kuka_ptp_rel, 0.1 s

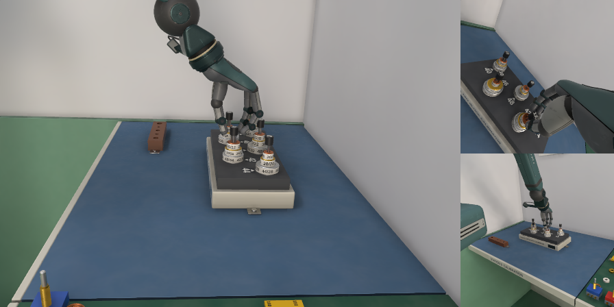R joints 12 57 96 -10 0, 662 -112 123, 0 0 -100, 98 -21 0, 22, tips 15 28 125, 24 65 126, 7 66 125. Torso joints 797. Camera 284 -807 356, 45 83 -34, 89 -46 5

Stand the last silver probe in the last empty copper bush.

PTP_REL {A1 0.00, A2 -0.41, A3 0.21, A4 0.20, A5 0.00}
GRIP(21.5)
